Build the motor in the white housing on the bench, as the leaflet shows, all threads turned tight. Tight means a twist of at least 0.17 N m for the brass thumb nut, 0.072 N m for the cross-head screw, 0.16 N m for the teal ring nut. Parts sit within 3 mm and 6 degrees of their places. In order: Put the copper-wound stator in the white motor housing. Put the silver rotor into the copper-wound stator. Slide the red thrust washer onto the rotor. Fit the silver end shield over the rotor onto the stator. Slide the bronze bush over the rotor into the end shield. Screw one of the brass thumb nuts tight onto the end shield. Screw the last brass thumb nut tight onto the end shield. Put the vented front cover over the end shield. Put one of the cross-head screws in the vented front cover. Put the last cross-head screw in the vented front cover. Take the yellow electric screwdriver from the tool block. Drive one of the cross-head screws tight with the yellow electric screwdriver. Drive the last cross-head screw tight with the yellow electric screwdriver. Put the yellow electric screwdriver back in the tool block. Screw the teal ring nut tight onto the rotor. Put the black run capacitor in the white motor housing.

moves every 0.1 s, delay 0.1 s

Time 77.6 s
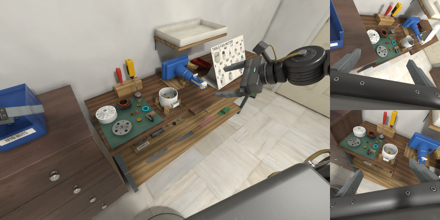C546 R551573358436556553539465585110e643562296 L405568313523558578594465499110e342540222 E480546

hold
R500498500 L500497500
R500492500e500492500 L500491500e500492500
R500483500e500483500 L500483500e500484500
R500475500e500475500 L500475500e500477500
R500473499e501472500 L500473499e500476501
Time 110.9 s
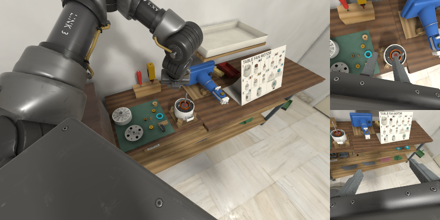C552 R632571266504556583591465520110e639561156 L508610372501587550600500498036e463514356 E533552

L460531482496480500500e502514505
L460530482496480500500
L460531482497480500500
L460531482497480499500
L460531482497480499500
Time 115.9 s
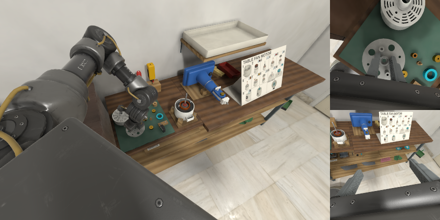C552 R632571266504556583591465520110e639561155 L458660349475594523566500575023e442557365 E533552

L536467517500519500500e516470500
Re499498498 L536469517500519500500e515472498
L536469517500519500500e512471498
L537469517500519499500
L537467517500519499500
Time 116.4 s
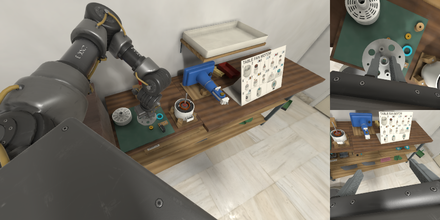C552 R632572266504556583591465520110e639560155 L475644357482594529586500551023e450542365 E533552

L537469516500519500500
L536468516500519500500
L536469516500519500500
L536469516500518500500
L535471515501517499500
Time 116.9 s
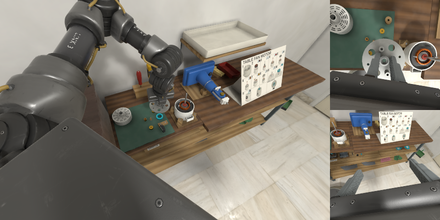C552 R632572266504556583591465520110e639560155 L493629365493594533598500521023e453531363 E533552

L528477513501514499500
L521486509500511499500e504490496
L511493505500506500500
hold
hold
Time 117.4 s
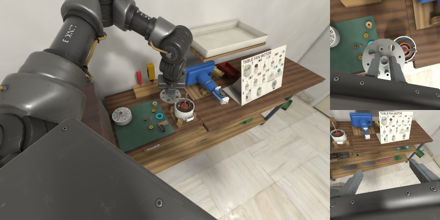C552 R632571266504556583591465520110e639560155 L506619370500594534600500499023e455524361 E533552

L499500500
hold
hold
L513500506
L527500512
L541500518
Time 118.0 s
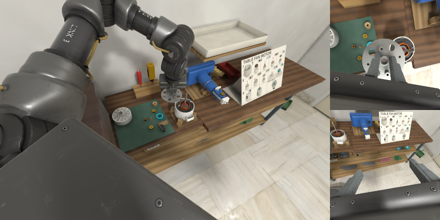C552 R632571266504556583591465520110e639560155 L509619372501594534600500499023e456524361 E533552

L546501520
L542506519501501500500
L531510514
L516512508
L506510503
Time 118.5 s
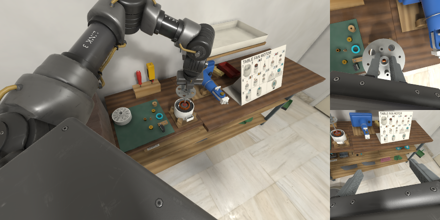C552 R632571266504556583591465520110e638559155 L526622380500594534600501498023e472528359 E533552

L500509500
L499510499
L500519500
L500529500e505517502
L500534500e506522502
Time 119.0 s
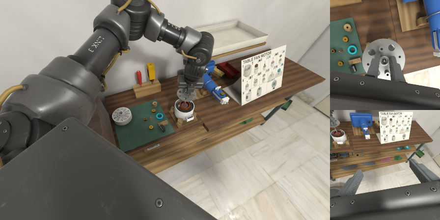C552 R632571266504556583591465520110e639560155 L527629380500594534600500498023e474533360 E533552

L499534500e504522502
L499525500e503516501
L500515500
L500512500
L500514499
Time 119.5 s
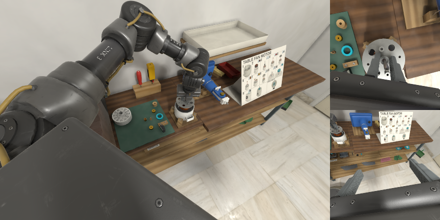C552 R632571266504556583591465520110e639560155 L527642380500594535600500498023e477542360 E533552

L500516499
L500513500
L500508500
hold
hold
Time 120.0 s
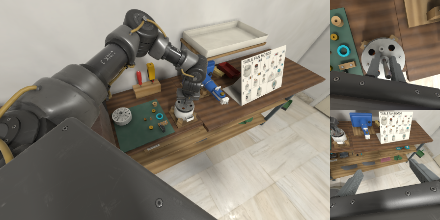C552 R632571266504556583591465520110e639560155 L527647380500594535600500498023e478547360 E533552

hold
hold
L500500500500500500511
hold
hold
hold
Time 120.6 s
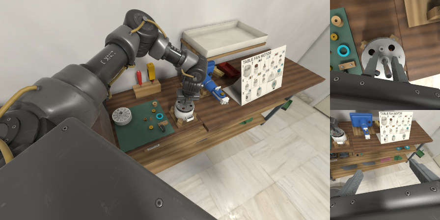C552 R632571266504556583591465520110e639560155 L527647380500594535600500498034e478547360 E533552

L499493500
L499481500
L499466500
L499453500
L496446499500502500500
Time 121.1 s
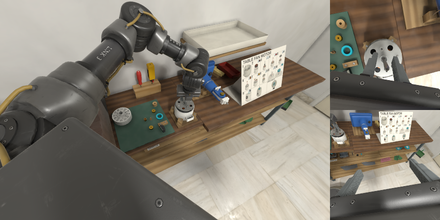C552 R632571266504556583591465520110e639560155 L527639380501594535600500498034e476542360 E533552

L493443499500503500500e483458497
L485450498500506500500e475462498
L474460497501510500500e464469500
L464482495502514500495e454485504
L459507495502516500500
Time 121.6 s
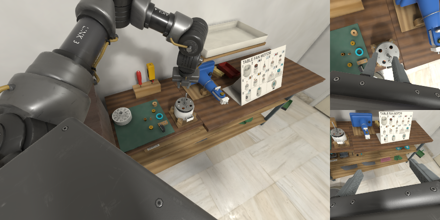C552 R632572266504556583591465520110e638560155 L520615379505593536599500488034e465525360 E533552

L457528494502516500495
L457537494502516499500
L458538493502517499500
L458538493502517499500
L459537492502516499500e437541497
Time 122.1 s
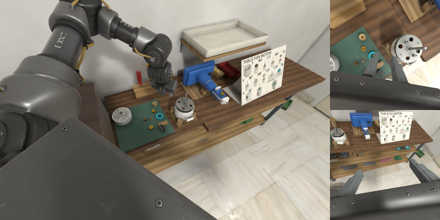C552 R632571266504556583591465520110e639560155 L500629376516592536592500461029e441532363 E533552

L458537493502516499500
L458537493502516499500
L459537493502517498500
L461538492502516498500e438536472
L463540493502515498500
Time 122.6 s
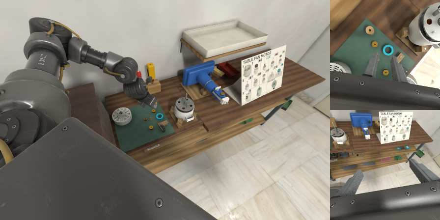C552 R632571266504556583591465520110e639560155 L480647372527590534578500438029e411550358 E533552

L470537495502512498500
L481532497501508499500
L492521499
L498511500500502500500
hold
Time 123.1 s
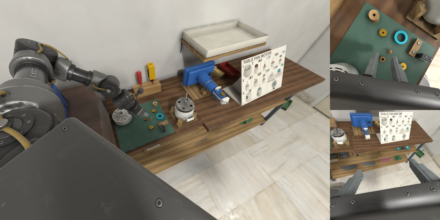C552 R632571266504556583591465520110e639560155 L469662371533589531569500427029e395561350 E533552

L500500499
hold
hold
hold
L501509500
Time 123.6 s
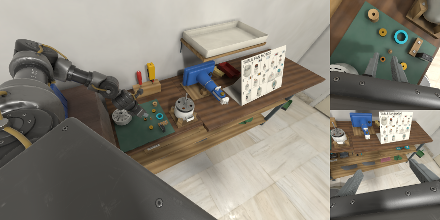C552 R632571266504556583591465520110e639560155 L469662371533589531568500427029e395562349 E533552

L500518500
L499525500
L499525500
L500522500
L500516500
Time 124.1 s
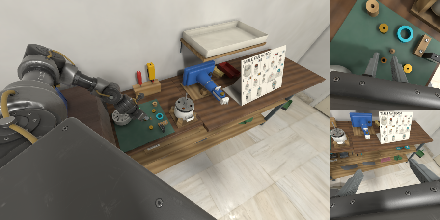C552 R632571266504556583591465520110e639560155 L469671371533589531568500427029e397566350 E533552

L500509499
hold
L500500500
L500500500500500500495
hold
L500500500500500500495
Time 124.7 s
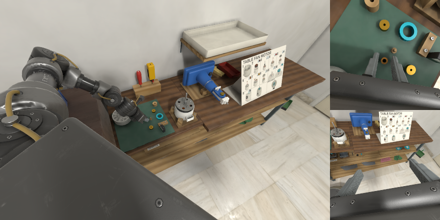C552 R632571266504556583591465520110e639560155 L469675371533589531568500427029e399569351 E533552

L500499500500500500495
hold
L500500500500500500495
hold
L500500500500500500495
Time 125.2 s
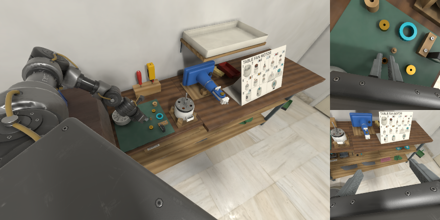C552 R632571266504556583591465520110e639560155 L469675371533589531568500427015e399569351 E533552

hold
L500500500500500500495
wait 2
L503487500500499500500
L508474501500497500500e500485503
L519461503500492500500
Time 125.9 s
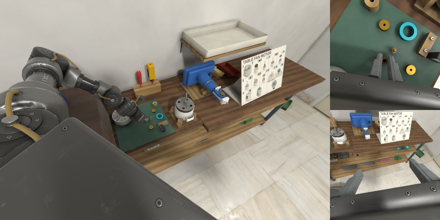C552 R632571266504556583591465520110e639560155 L469674371533589531568500427014e399568351 E533552

L530458503500488500500
L540458505500484500500
L545460506500482501500
L546462506500481501500e571474528
L547462506500481501500
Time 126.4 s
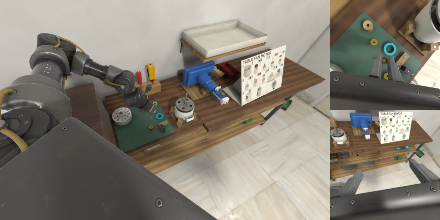C552 R632571266504556583591465520110e639560155 L483655372527589537582500442014e411560358 E533552

L546463505500481501500
L546463505500481501500
L547463505500481500500
L546464505500481500500e574464495
L546464504500481501500e573453487
